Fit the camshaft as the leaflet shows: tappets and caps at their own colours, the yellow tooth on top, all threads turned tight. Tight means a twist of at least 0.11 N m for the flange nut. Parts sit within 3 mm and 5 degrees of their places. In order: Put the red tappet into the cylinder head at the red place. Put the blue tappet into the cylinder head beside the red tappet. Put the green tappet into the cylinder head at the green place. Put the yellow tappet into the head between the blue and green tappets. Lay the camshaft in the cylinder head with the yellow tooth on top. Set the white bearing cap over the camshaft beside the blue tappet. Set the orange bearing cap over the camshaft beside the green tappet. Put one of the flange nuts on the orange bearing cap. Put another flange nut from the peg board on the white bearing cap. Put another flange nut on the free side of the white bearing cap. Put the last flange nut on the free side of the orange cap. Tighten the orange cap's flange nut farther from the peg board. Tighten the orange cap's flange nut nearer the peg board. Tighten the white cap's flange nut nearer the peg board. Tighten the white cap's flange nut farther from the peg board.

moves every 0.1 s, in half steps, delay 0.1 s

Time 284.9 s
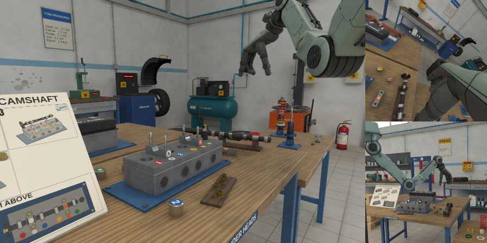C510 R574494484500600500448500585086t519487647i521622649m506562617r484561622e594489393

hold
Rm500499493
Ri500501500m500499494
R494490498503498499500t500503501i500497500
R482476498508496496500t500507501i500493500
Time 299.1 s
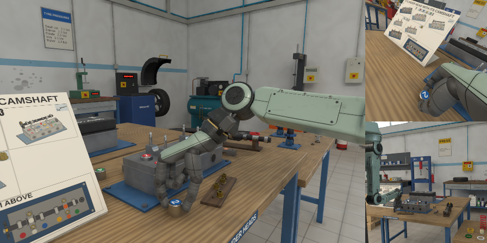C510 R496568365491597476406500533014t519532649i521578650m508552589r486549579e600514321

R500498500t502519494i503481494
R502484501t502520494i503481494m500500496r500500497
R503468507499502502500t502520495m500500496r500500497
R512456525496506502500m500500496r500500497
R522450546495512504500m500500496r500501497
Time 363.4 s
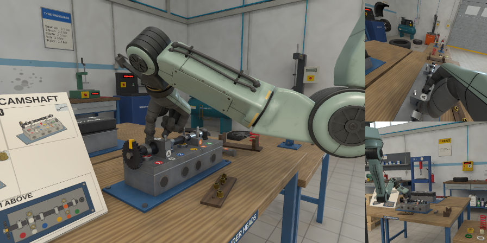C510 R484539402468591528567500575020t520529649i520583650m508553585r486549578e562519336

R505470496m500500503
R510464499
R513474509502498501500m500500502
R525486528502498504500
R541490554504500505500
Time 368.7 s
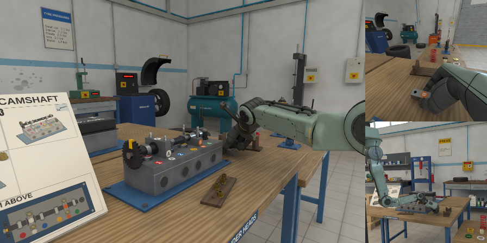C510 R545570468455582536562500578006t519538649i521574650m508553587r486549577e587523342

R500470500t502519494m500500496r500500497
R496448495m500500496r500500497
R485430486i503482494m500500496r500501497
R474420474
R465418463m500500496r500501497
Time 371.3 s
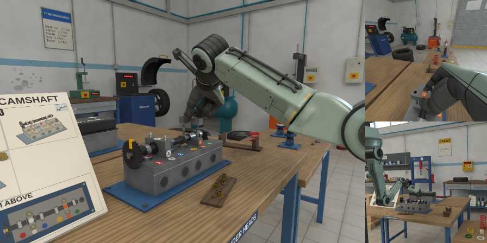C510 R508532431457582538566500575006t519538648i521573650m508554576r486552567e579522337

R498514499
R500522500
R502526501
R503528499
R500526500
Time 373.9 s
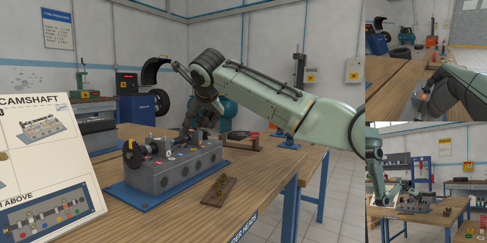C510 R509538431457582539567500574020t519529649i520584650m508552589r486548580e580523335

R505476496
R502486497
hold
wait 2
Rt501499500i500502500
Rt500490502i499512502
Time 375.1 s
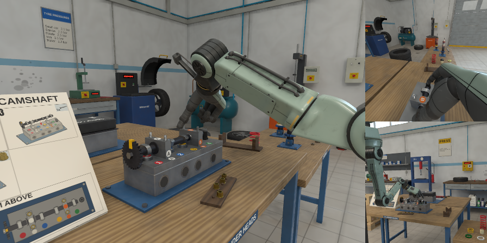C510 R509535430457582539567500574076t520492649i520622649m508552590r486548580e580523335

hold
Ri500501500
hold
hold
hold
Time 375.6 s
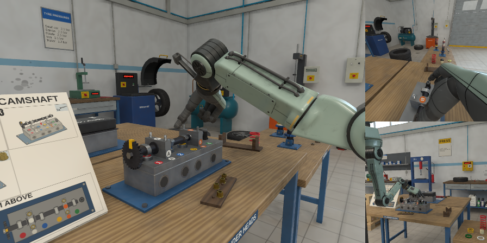C510 R509535430457582539567500574083t520487647i519626648m508552590r486548580e580523335

R500494500e499492502
R500480500e499478502
R500462500e499464502
R500452500e496458502
R500448500e496458502
R500454500e498458503
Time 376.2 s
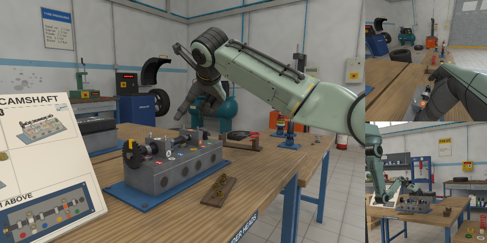C510 R509526430457582539567500574083t520487647i519626648m508552590r486548580e580514336

R500460500e499460502
R500464500e500462500
R500466500e501462498
R502478501e504464498
R502492501
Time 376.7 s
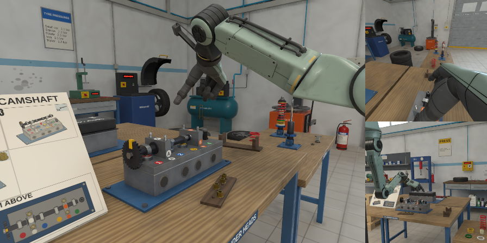C510 R509515430457582539567500574083t520487647i519626648m508552590r486548580e580503335

R500500500
hold
hold
hold
R505502492498502499500t499507501i500497501
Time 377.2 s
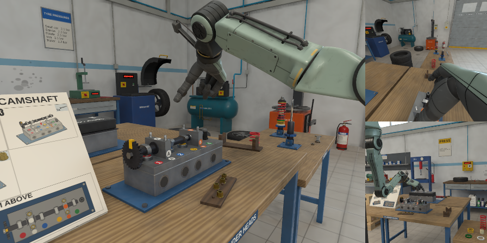C510 R509515430457582539567500574083t520487647i519626648m508552590r486548580e580503335

R514510483499506497500t499510501i500494502
R521532471498514496500t499512501i500491502
R527554458497520493500t500511500i500490501
R532568452496522492500t500511500i500490500
R535574447496524492500t500510499i500491499
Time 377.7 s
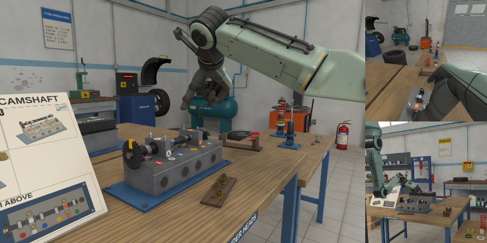C510 R515524422465584542576499565061t519503649i519613650m508552590r486548580e585504331

R535576447496526492500t500509495i500490499
R534578448494526491500t501510488i500490495
R534578448493524493500t502510483i500490489
R533580450493524493500i502491485
R532580452491524492500t501506492i502492486
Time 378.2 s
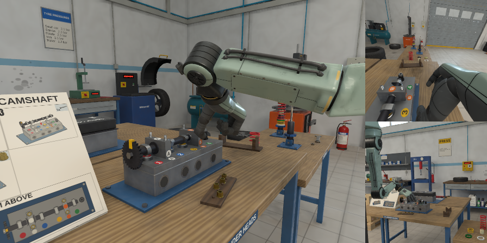C510 R526545408482587545589495546035t521520634i520595641m508552590r486548580e588504328

R529578459491522492500t501507497i502491492
R521566475493516496500t501510498i502491497
R510552492495510497500t501509499
R503532502t500505500i501495500
R499516504t500501500i500495500
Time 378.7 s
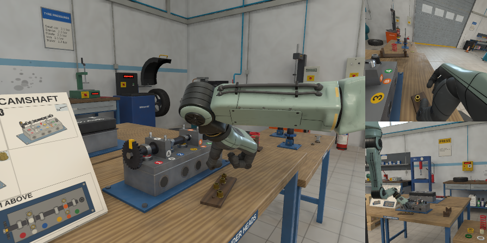C510 R532564401493590543595492531017t522532629i523582631m508552590r486548580e586504329

Ri500496500
R499502502t500501500
Rt500503500
Rt500502499i500497499m500500499r500500499
Rt500500499i500499500m501500500r500500501
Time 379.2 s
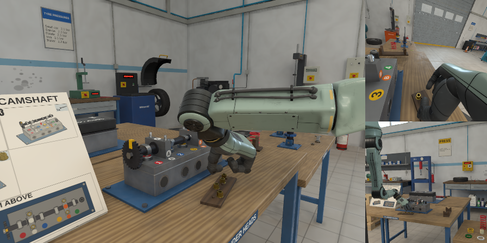C510 R532565401493590542595492532012t522534629i523578631m508552589r486548580e585504329

Rt500500499i500498499m501500500r501500500
Rt500501500i500501500m500500501r500500501
Rt500501501
R501502503
R502516516
R500532529
R499538528
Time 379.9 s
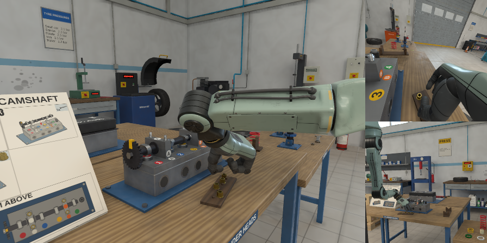C510 R532568403493590542595492532011t522535629i523578630m508552590r486548580e584504330

R496536521
R498522511
hold
hold
hold
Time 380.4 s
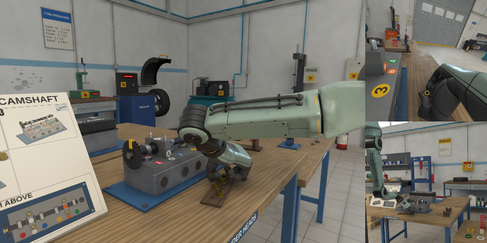C510 R531574407493590542595493532010t522535628i523578630m508552590r486548580e581503332

Rt500501500i500499500
Rt500504500i501495500
hold
Ri501495500
Ri500496500
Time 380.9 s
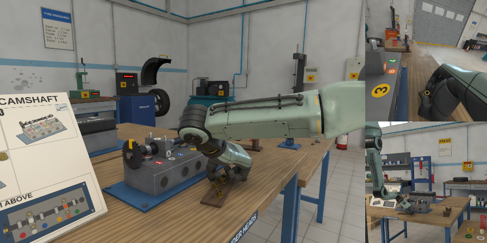C510 R531574407493590542595493532006t523538628i524573630m508552590r486548580e581503332

Rt499502500i500496500
Rt499502500i500495500
Rt499503500i500495500
Rt500502499i500498498m500500499r500500499
Rt500507497i501495496m500500496r500500496
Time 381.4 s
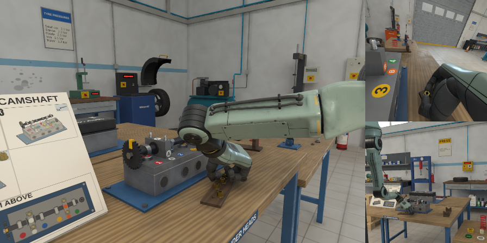C510 R531574407493590542595493532002t522539629i524568631m508552590r486548580e581503332

R501500498t501510495i502492495
R500484500m500500496r500500496
R497462505t501510496m500500496r500500497
R488438514502500501500t500506498i500495498m500500496r500500497
R477422523503500502500t500505499i500496499m500500496r500500497
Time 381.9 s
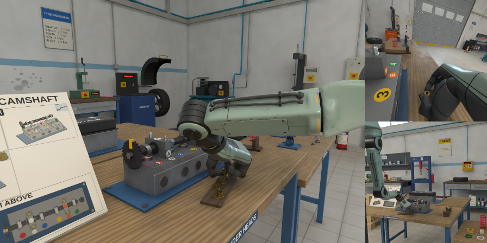C510 R530568408493590542595493532002t523540628i525568630m508553583r487549574e581503332

R469412532t501505498i501495498m500500496r500501497
R463408538504498501500t501507497i501494497m500500496r500501497
R461408541504494501500t501508496i501493496m500500497r500501497
R461410544504492501500t501509496i501492496m500501497r500501497
R462422547503488499500t501510495i502491495
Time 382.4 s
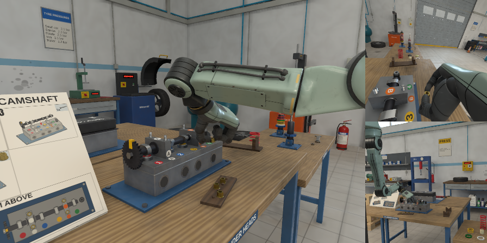C510 R521543418490589544594493534002t522540629i524568630m508553578r486550570e573502337

R465442546501484498500t501511495i502490495r500502498
R471478536497484498500t501510496i501492496m500501499
R482508524494486498500t501508496i501493496
R494518513497490498500t502509496i502492496
R498514503500496500500t502511495i502491495
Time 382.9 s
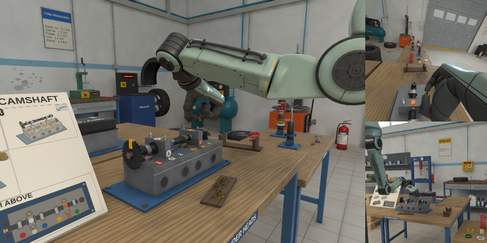C510 R513535428486590540588493547002t522540629i524568631m508554575r486552567e568500341

R501510498t501509496i501492496
Rt500506497i500495497
R500502500t500505498i500496498
Ri501496498
hold
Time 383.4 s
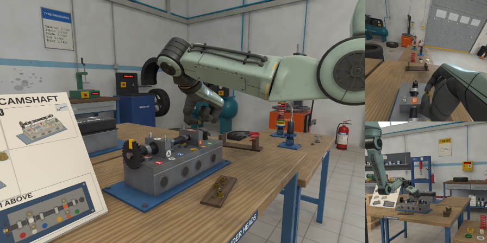C510 R513537428486590540588493547002t522540629i524568630m508554575r486552567e569500341

hold
hold
R496506502
R494510506
R497512505
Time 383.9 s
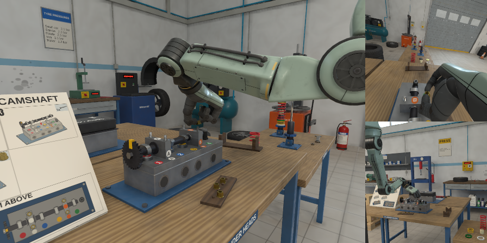C510 R513538428486590540588493547002t522540629i525568631m508554575r486552567e568500341

R499512502
R500508500
hold
hold
R500506500
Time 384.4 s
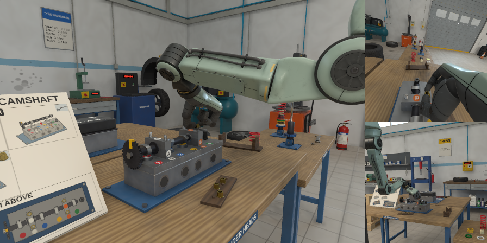C510 R513540428486590540588493547002t522540629i525568631m508554575r486552567e568500341

R500512500
hold
R500504500
Rt502506498i501495498
Rt501504498i500496498
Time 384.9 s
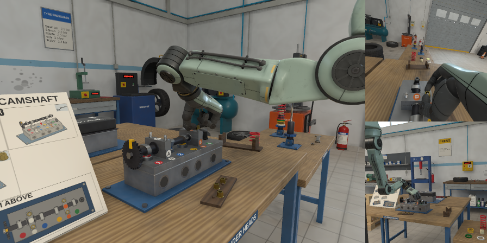C510 R513542428486590540588493547002t522540628i525568630m508554575r486552567e568500341

Ri500497499
Rt500501500i500499500
Rt499500500i501500500
Rt499499500i500501500
Rt500499500
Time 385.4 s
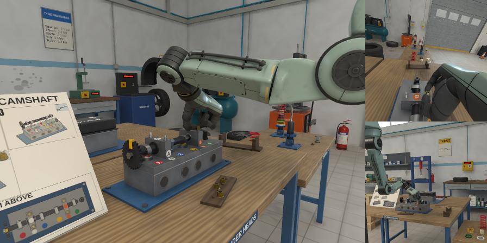C510 R513541428486590540588493547003t522540629i525569631m508554575r486552567e568500341

Rt500498500i499501500
Rt501496500i500503500
Rt500494500i499509499m500499504r500498503
Rt500496500i499508500m500498508r500497507
Rt500499500i499504500m500498509r500497508
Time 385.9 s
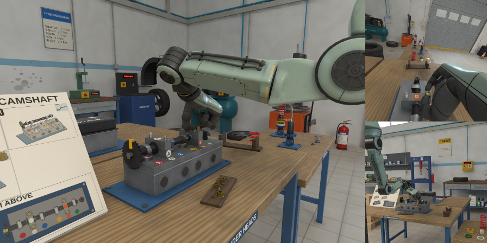C510 R513542428486590540588493547011t522534628i524576630m508554578r487550569e568500341

R500496500t500501500m500499508r500499507
R500486500m500500506r500500505
R502476497r500500504
R508482481502502501500
R515496459503504502500m500500501
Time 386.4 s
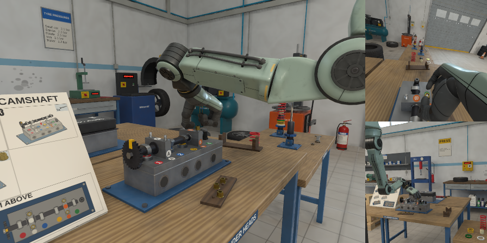C510 R513538428485590541588493547011t522535628i523578630m508552589r487548579e569500340

R524510434506508502500
R532518418508510503500
R535526410508512503500
R535536410508512503500
R535546418507512504500
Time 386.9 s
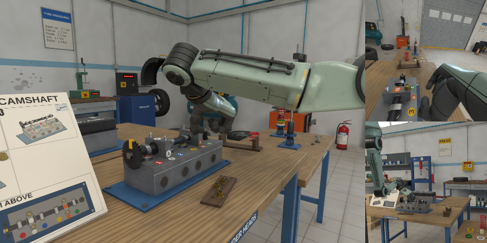C510 R521542408487587548592492539011t522535628i523578630m508552589r487548580e582503330

R533556424507512504500
R531570439505510503500
R525578454503506502500
R517568478
R508552498
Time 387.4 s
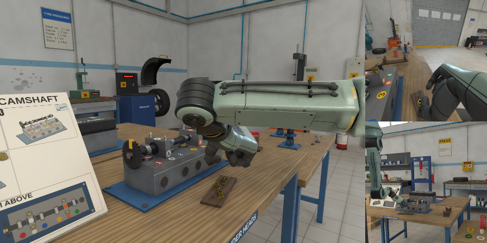C510 R529560391489583555595493531011t522535628i523578630m508552589r487548580e590504326

R501532506
R498516506
R499506504
R501502503
hold
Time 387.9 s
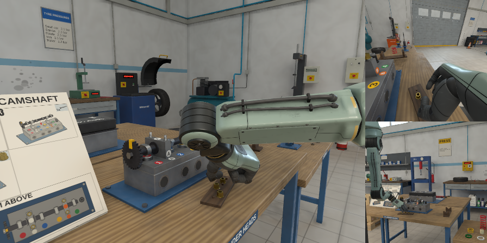C510 R529566392489583554595493531011t522535628i523578630m508552589r487548580e589504327

hold
hold
R500508512
R498518525
R499524528
R498524525
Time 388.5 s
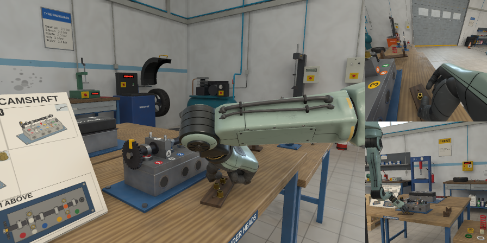C510 R529569396489584554595493531011t522535628i523578630m508552589r487548580e587504328

R497524519
R497522515
R499512509
hold
hold
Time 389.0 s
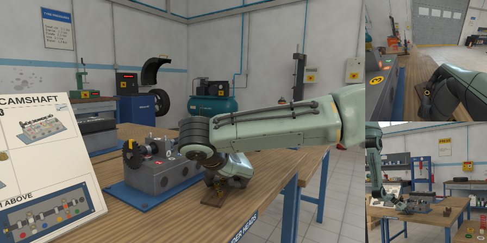C510 R528573400489583554595493531010t522535628i523578630m508552589r487548580e584504329

Rt500502501i501497500
Rt500504501i501495500
hold
Ri500495500
R503504499i500495500
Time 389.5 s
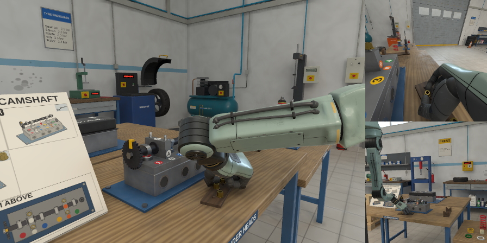C510 R528573400488583554595493531005t523538629i524572631m508552589r487548580e584504329

Rt499502500i500495500
Rt499502500i500495500
Rt499499500i500499500
Rt500503498i501497497m500500499r500500499
Rt500508496i501493495m500500496r500500496
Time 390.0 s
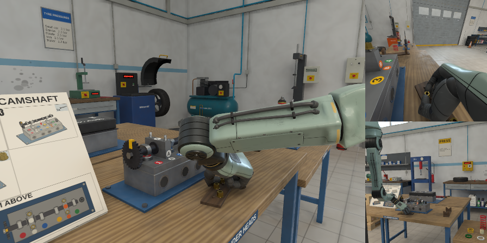C510 R528574400488583554595494531002t523539628i525568630m508552589r487548579e584504329

Rt501511496i502491495
Rt500510496m500500496r500500496
R503492499t500511496i502491496m500500496r500500497
R502474501i501490496m500500496r500500497
R497448501t501508497i501493497m500500496r500501497
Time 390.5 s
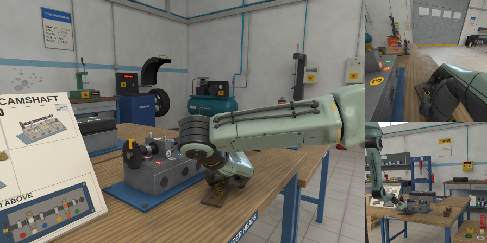C510 R529571400489584554595493531000t522540628i525567630m508552582r487549573e585504329

R488428500t501504498i501496498m500500496r500501497
R475418498502496501500t501505498i501495497m500500496r500501497
R458414499502490501500t501506498i501494497m500501497r500501497
R442418500500486500500t501508497i501493496m500501498
R431428500500484500500i501492496m500502498r500501498
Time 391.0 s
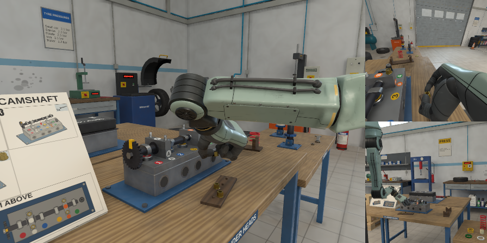C510 R520549400485584553593494537001t522540628i525567630m508553577r486550569e583504329

R422438499501482498500t501510496i501491495m500501499r500502499
R415446499501478498500t502511495i502490495
R413456501500476500500t502509496i502492496
R416468500499476502500t501506498i501495498r500500499
R428482500500480500500t501507497i501494497
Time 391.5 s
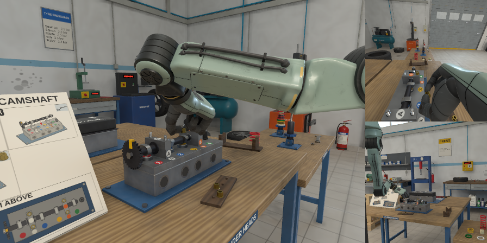C510 R496536400475584548583493555001t523540628i525567631m508554576r486552567e570501331

R450496500502484501500t501506498
R474506500t501507497
R491510499499496502500t501506498i501495497
R500508500t501504498
hold
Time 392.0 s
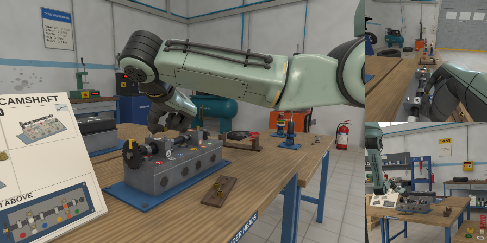C510 R489537399471584546579493561002t523540628i525567631m508554576r487552567e567500332

R500502500i500496498
R500502500
hold
hold
hold
R500504500
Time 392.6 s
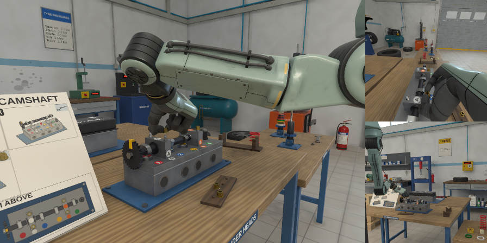C510 R489537400471584546579494561002t523540628i525567630m508554576r487552567e567501332

R500510500
R500512500
R500512500
hold
Rt500505498r500500501
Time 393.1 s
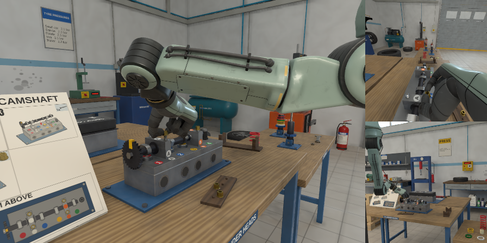C510 R489539400471584546579494561002t524540628i525567630m508554576r487552567e567501332

Rt500507498i501494498
Rt500508497i501493497
Rt501509496i502492496
R501504498t501510495i502491495
R504504498t501511495i502490495
